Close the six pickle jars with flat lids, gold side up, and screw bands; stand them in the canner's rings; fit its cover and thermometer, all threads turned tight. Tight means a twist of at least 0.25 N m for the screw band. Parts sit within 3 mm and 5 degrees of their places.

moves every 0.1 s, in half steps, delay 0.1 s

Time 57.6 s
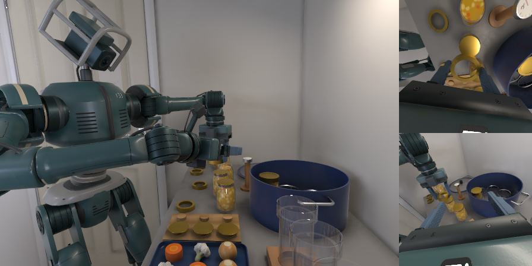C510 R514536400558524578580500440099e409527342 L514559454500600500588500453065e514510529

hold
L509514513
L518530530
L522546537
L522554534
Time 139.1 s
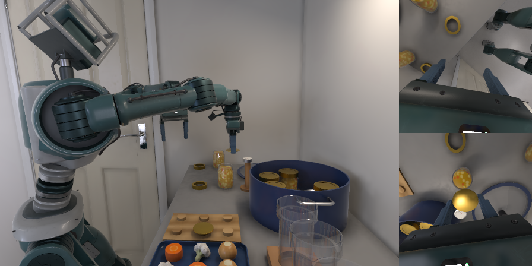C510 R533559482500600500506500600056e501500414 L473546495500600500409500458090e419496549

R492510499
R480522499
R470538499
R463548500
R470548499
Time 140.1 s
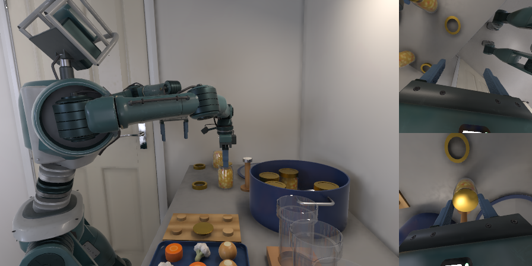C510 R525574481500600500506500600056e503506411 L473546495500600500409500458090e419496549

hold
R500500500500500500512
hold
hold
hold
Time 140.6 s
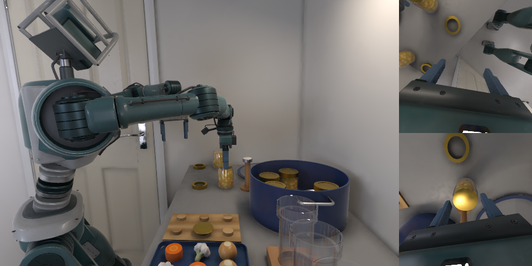C510 R525574481500600500506500600068e503506411 L473546495500600500409500458090e419496549

R498496501 L498500504
R496482501500496500500 L490500516
R484468503500488500512 L482500534e468496518
R450468504500466500500 L469500562
R416480507500442500500 L459500584
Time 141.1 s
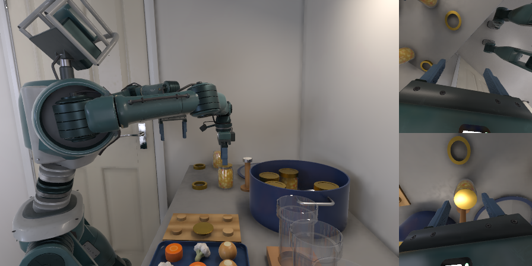C510 R520569482500600500494500600080e503502410 L469546503500600500409500458090e412496553

R399498509500428500500e499480496 L454500596
R400510508500428500500e497488505 L454500593
R419512505500442500500e498502507 L465500573
R446508505500462500500e498506507 L477500550
R473504502500480500500e498502507 L490500525
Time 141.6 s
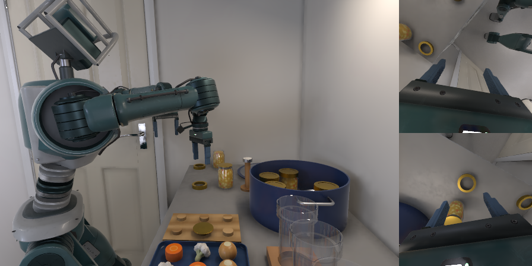C510 R498570484500600500443500582080e503500410 L459546524500600500409500458090e393499560

Re498498504
hold
hold
hold
hold
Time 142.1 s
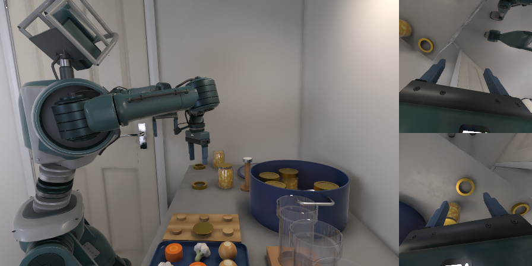C510 R497570484500600500440500580080e502500410 L459546525500600500409500458090e392499560

R500518500
R500540500
R502562499
R503574500
R501580502498502501500
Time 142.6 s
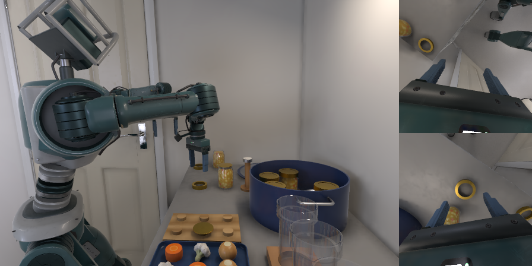C510 R497582484500600500440500580080e502507412 L459546525500600500409500458090e392499560

R501580502
R500566500500500500500
R502548499
R500524500
R500508500
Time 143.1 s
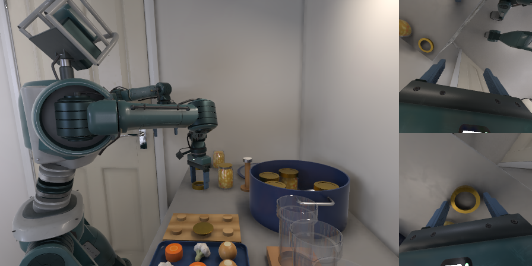C510 R497597484500600500440500580080e501515414 L459546524500600500409500458090e392499560

hold
R502500499500500500476
hold
R500500500
hold
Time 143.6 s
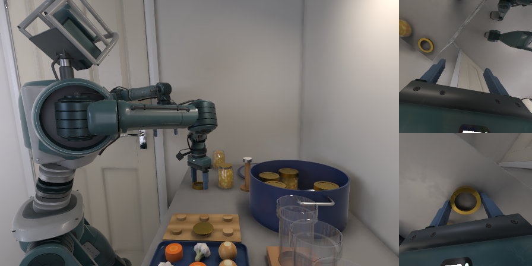C510 R497597484500600500441500580066e501515414 L459546524500600500409500458090e392499560

hold
hold
hold
hold
R500480500
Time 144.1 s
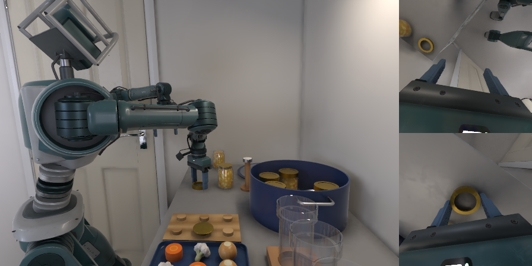C510 R497597484500600500441500580065e501515414 L459546525500600500409500458090e392499560

R500456500
R500424500
R503400500
R523390501500498500500
R545398503500496500500
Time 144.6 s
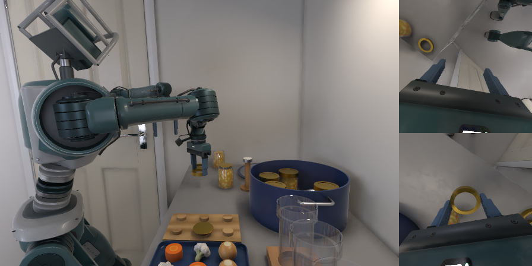C510 R499576484500600500440500580065e503504411 L459546525500600500409500458090e392499560

R576424508500494500500
R601452512500492500500
R611468512500492500500
R606474511500492500500
R582482508500494500500
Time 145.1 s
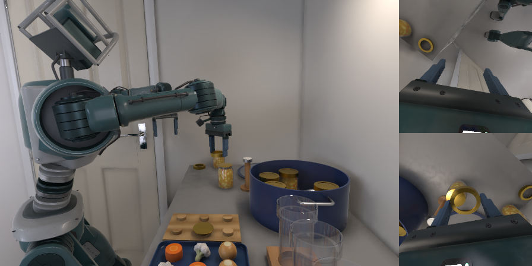C510 R524562487499600500435500576065e500502416 L459546525500600500409500458090e392499560

R556488507500496497500
R530494503500498497500
hold
hold
hold
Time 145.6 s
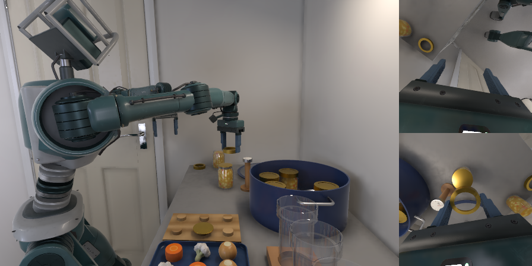C510 R531560487500600500434500575065e498503420 L459546524500600500409500458090e392499560

R491516489
R479532479
R472548474e521504457
R470554475e517508461
R481550485
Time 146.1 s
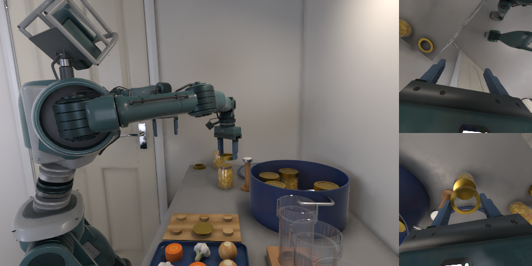C510 R526569482500600500434500575065e502504412 L459546524500600500409500458090e392499560

R493540495
R500530500
R500524500
hold
R500516500
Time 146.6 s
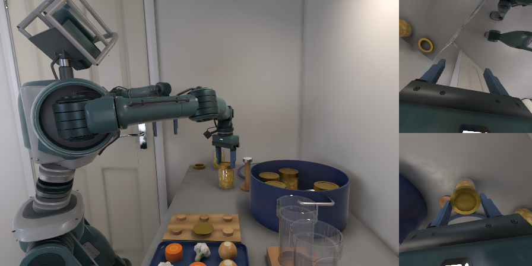C510 R525575482500600500434500575065e502507412 L458546524500600500409500458090e392499560

hold
hold
R502516499498516501500
R502516499498534501500
R500516497500556500500
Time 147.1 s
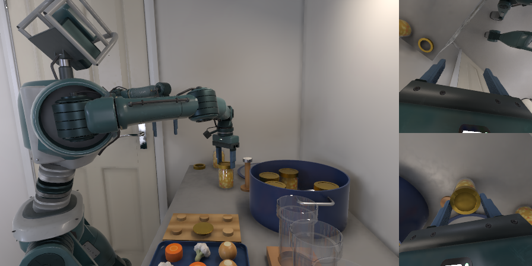C510 R525575482500600500443500582065e502507412 L458546524500600500409500458090e392499560

R500516497500574500500
R500516497498592501500
R500516497500604503500
R499516498500610503500
R499516498498612501500
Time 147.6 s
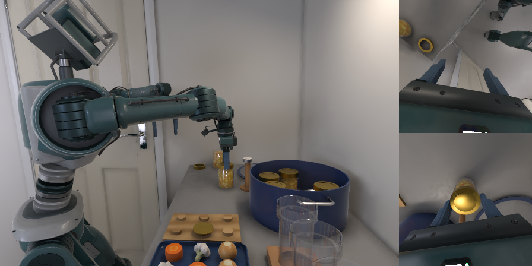C510 R525575482500600500522500597065e503506411 L458546524500600500409500458090e392499560

R499516498498612501500
R499516498498612501500
R499516498498612501500e498496504
R499516498498612501500e497492503
R499516498500612500500
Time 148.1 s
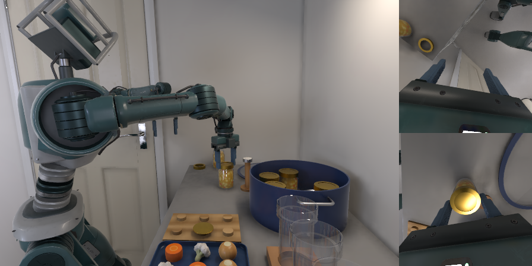C510 R525575481500600500595500532065e502504412 L458546524500600500409500458090e392499560

R500516500500612500500
R500516500498612501500
R500516500498612501500
R500514500498612501500
R500514500500612500500
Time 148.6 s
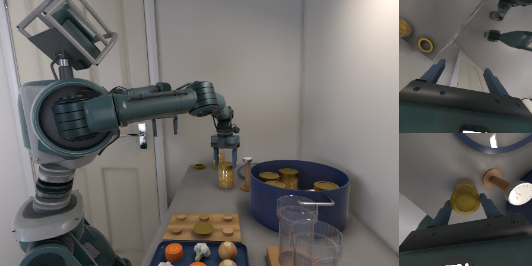C510 R525576481500600500577500437065e502502412 L458546524500600500409500458090e392499560

R500514500500612500500
R500514500500612503500
R500514500500612503500
R500514500498614501500e494490508
R500514500498612501500
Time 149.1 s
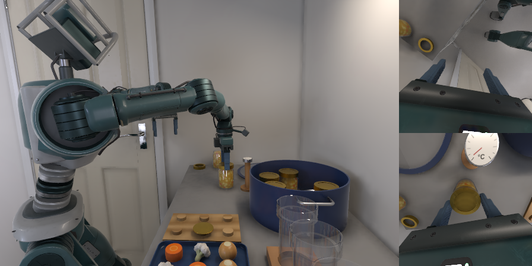C510 R525576482500600500486500401065e501500414 L459546524500600500409500458090e392499560

R500514500498612501500
R500514500498612501500
R500514500498610501500
R500514500498598501500
R500514500498582501500
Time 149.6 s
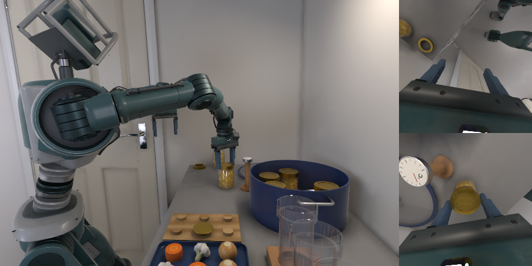C510 R525576482501600500410501456065e500498415 L458546524500600500409500458090e392499560

R500514500498562501500
R500514500500544500500
R500514500501524502500
hold
hold
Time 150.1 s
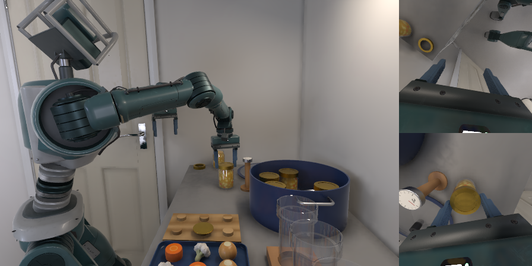C510 R525576482500600501401501488065e500497415 L458546524500600500409500458090e392499560

R499498498498498501500
R500480497498494501500 L504502499499500498510
R501450492498480501500 L515500484492500497500
R501426483500460500500 L529498466482500492500
R502434472502436499500 L555498441470500484500
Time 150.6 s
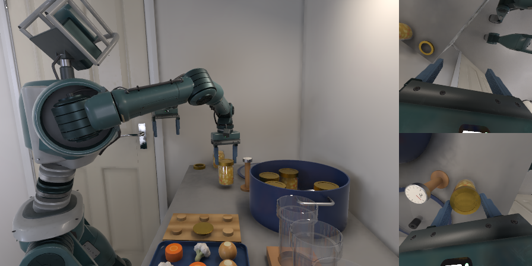C510 R525568480500600500404500473065e500492412 L462546521503600494409500458100e394500560

R504448465502420499500 L576498423459498480500
R503458460500412500500 L588498409452498478500
R503462460500408500500 L593496405449500475500e540530491
R503464460500408500500 L593494405448500474500e545536487
R503464460500410500500 L593494405448498474500e545548485
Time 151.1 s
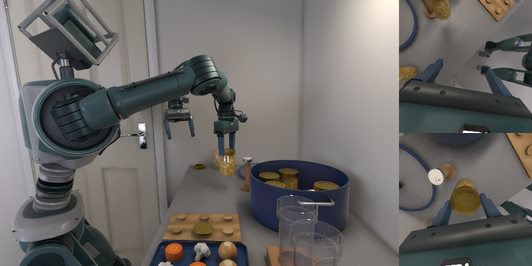C510 R526557470500600500452500412065e503487400 L484545498521586453409500458100e405507557

R501462462500410500500 L593492405448498474500e547556480
R503464460500410500500 L591490407448498474500e553562472
R503464460500408500500 L592490408448498474500
R503464460500408500500e500488457 L591490410448498474500
R504462462500410500500 L588494409452498476500
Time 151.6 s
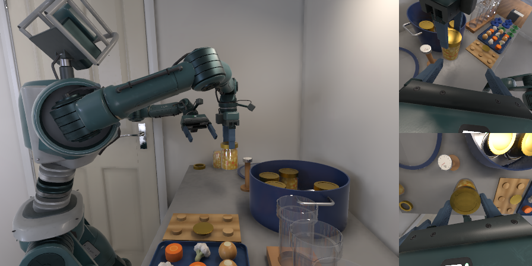C510 R527548459500600500533500406065e504484388 L508543473537548420409500458100e420525548

R501464462500410500500 L583498409457498479500
R501464462502408499500 L568506411471500485500
R503464460500410500500 L552512414485500492500
R503464460500412500500 L539514423
R501466465500418500500 L530518434499498498500
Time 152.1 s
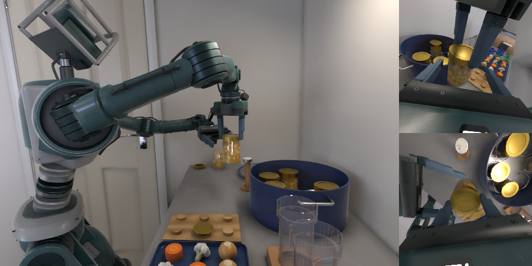C510 R527538449500600500592500460065e504484378 L525544450540524412409499458100e434538530

R500474473500436500500e496494474 L525516446
R501482483500456500500e497496484 L520512459
R501490492500476500500e498496491 L511506477
hold
hold
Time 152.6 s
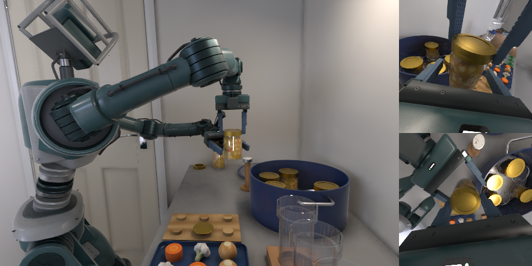C510 R528535445500600500600500495065e503483374 L529547441541524412409500458100e439539523

hold
hold
hold
hold
R498498501
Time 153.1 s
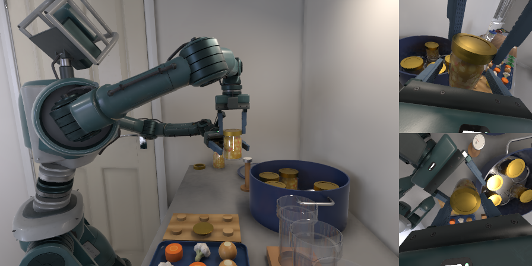C510 R528535445500600500600500495065e503483374 L529547441541524412409500458100e439539523

hold
hold
hold
L500500500500500500472
hold
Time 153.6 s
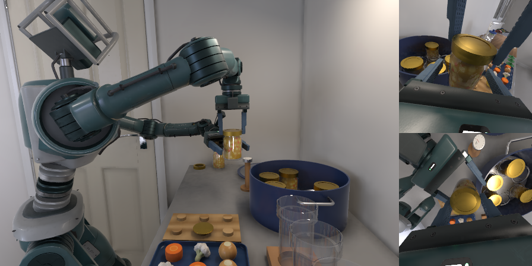C510 R527535445500600500600500495065e503483374 L529547441541524412409500457099e439539523

hold
hold
hold
hold
L500500500500500500484
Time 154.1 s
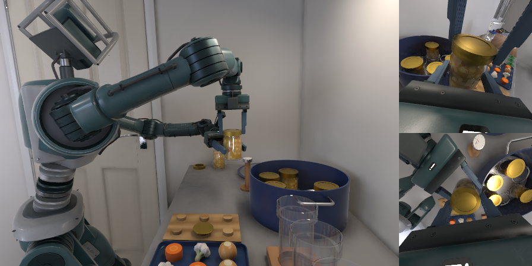C510 R527535445500600500600500495065e503483374 L529547441541524412409500457072e439539523

hold
hold
hold
hold
hold
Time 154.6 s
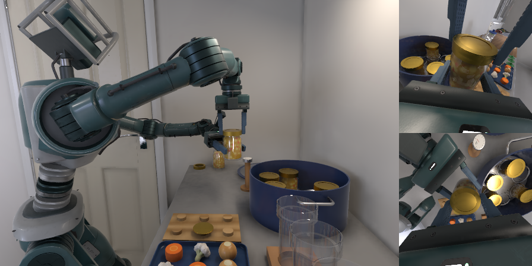C510 R527535445500600500600500495065e503483374 L529547441541524412409500457066e439539523

R499496498500518500500
R497498500500542500500
R498498501500568500500
R498498501500586500500
R498498501500594500500
